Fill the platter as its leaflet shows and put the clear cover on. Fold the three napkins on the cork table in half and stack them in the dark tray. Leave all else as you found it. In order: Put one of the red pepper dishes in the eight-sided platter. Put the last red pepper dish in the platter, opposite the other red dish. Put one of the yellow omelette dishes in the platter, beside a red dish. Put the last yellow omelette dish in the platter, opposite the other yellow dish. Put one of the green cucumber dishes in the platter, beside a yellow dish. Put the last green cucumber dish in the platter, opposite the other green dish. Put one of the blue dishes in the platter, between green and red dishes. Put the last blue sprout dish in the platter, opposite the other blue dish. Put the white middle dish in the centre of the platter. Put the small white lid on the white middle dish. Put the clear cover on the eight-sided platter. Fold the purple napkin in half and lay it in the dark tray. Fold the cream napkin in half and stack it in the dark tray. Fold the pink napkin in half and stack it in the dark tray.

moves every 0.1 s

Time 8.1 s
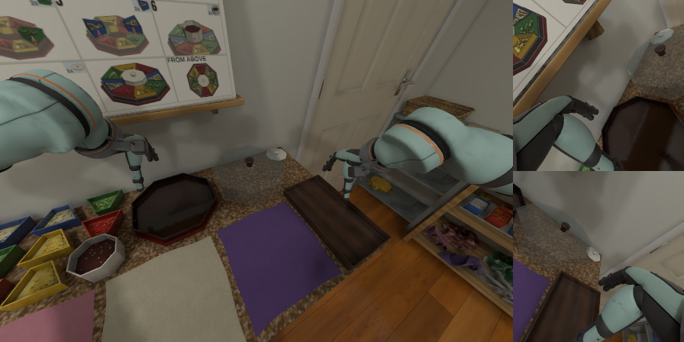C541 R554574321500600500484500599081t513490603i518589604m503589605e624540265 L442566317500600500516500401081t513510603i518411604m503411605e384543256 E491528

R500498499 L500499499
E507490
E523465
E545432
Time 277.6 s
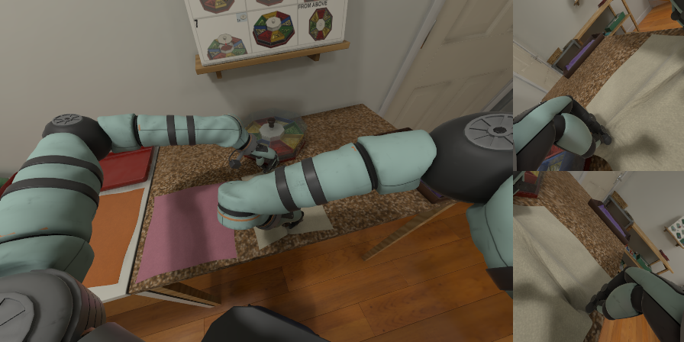C548 R512607292500600501598500521000t511545601i517533602m508548606e555534276 L501607340500600500402500479000t509459599i516471600m504450604e414543308 E520536

Re510524502
Rt508528480m497483491e509526502 L501498499
Re508525501
Rt508525482i499488492m500485491e505520500
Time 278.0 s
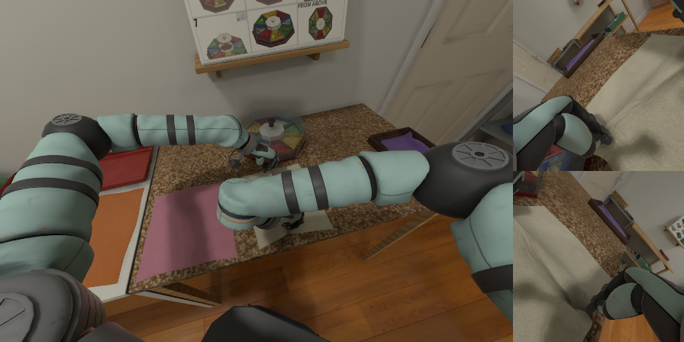C548 R512607292500600500598500521000t509546601i517531601m505548606e558544276 L501607340500600500402500479000t509459599i516471600m504450604e414543308 E520536

R500498499500500499500t505506495i500505501m499497496
R499499499501500498500t504476504i503530506m500513500
R499498499502500496500t503466505i503540505m500523500
R498497499501500494500t503466505i501535503m500520500
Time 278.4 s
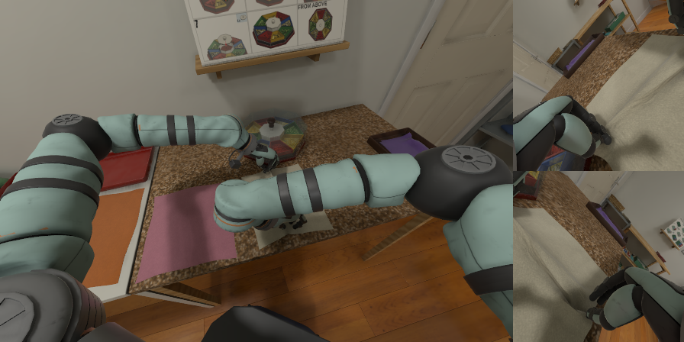C548 R512607292503600502598496521013t511531603i518554606m503559606e557545277 L501607340500600500402500479000t509459599i516471600m504450604e414543308 E520536

R497497499501500493500t502475501i499519499m500514499
R498497499502500493500
R498497498502500493500
R497497498502500492500
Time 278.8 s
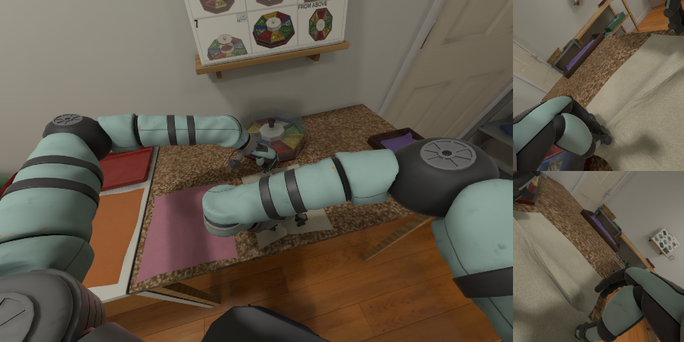C548 R511606292516599504596484521053t513507605i517573605m503573605e549542276 L501607340500600500402500479000t509459599i516471600m504450604e414543308 E520536

R497497499502500492500e479489497
R498497499502500494500
R499498499501500496500
hold
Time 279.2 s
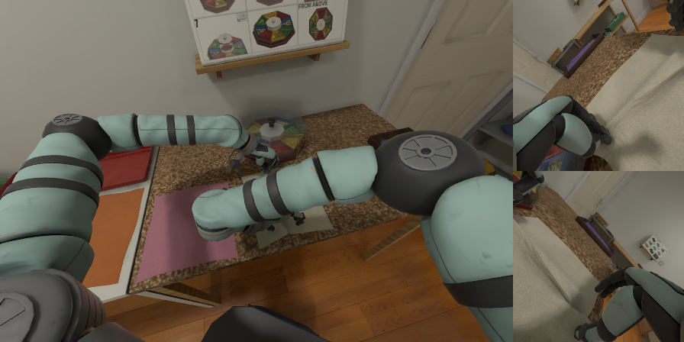C548 R510606292524597505595475520054t513506605i517573605m503573605e542538275 L501607340500600500402500479000t509459599i516471600m504450604e414543308 E520536

hold
R499498499500500502500
R497497498499500504500
R496496498499500507500e508499501
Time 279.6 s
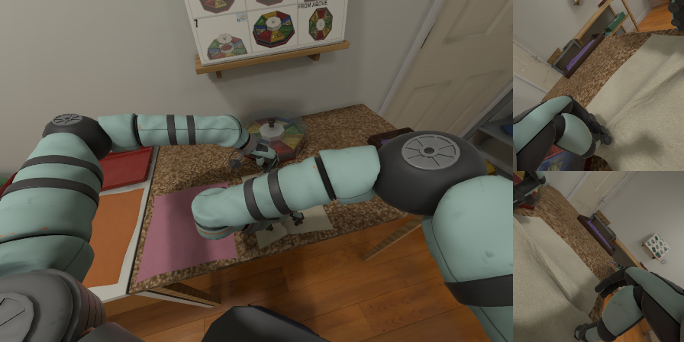C548 R509605292520598505596479521054t513506605i517573605m503573605e543538275 L501607340500600500402500479000t509459599i516471600m504450604e414543308 E520536

R494496498498500510500e511498501
R492495498497499513500e515501502
R489495498496499516500e517503502
R487497497496500516500e516506502
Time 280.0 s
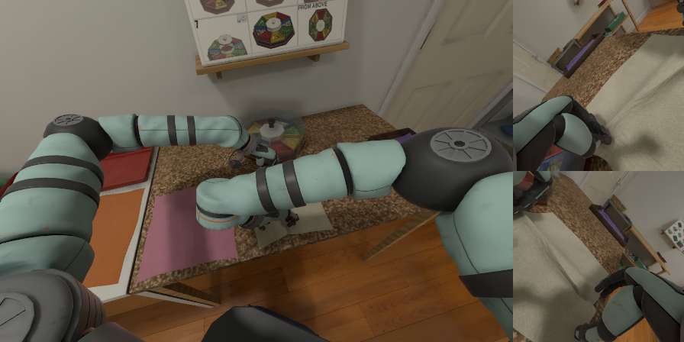C548 R504604292499600500598501522054t513506605i517573605m503573605e549538276 L502608340500600500402500479000t509459599i516471600m504450604e414543309 E520536

R486498497497500515500e513509502
R485500497497500514500e509508501
R485501497497500512500e505507500
R487503496498500509500e503507500
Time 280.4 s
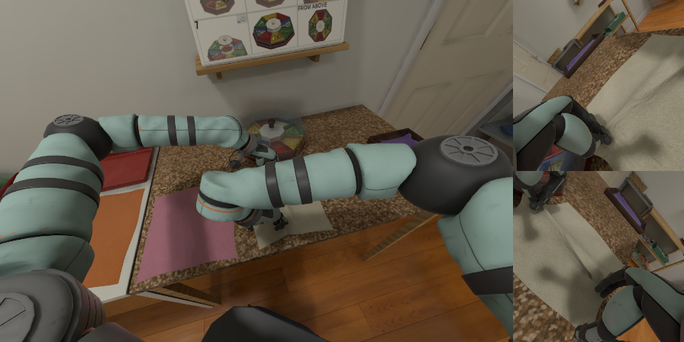C548 R496605291480598495596520521054t513506605i517573605m503573605e552541276 L501608341500600500402500479000t509459599i516471600m504450604e414543309 E520536

R491505496499500507500e502508501
R495505498
R498506499500500502500
R499506499500500502500
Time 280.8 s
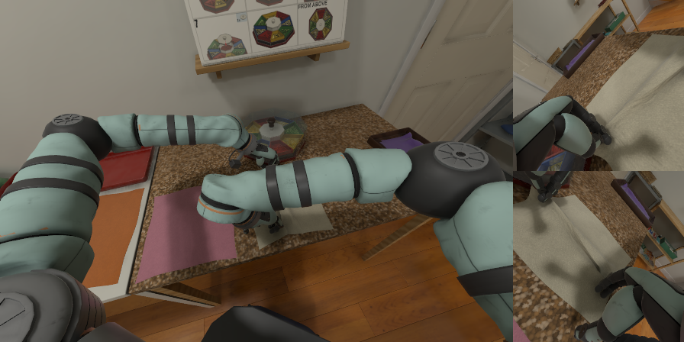C548 R494608290475597495594526521054t513506605i517573605m503573605e553543276 L501607340500600500402500479000t509459599i516471600m504450604e414543308 E520536

R500506498
R498504498
R496502498
R494500497
